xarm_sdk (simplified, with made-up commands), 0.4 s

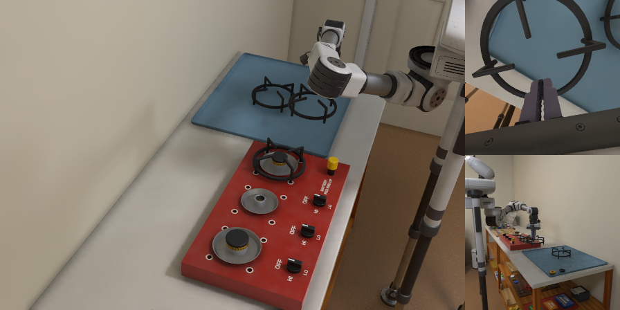R 545 -108 164, 0 0 -100, 73 -68 0, 6. Base. Camera 279 1518 1164, 26 -74 -62, -93 -36 4
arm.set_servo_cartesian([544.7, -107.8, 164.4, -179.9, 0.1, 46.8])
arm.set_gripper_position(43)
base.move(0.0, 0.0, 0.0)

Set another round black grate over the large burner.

arm.set_servo_cartesian([547.4, -20.3, 209.0, -179.9, -0.1, 46.8])
arm.set_gripper_position(0)
base.move(0.1, 0.0, 0.0)
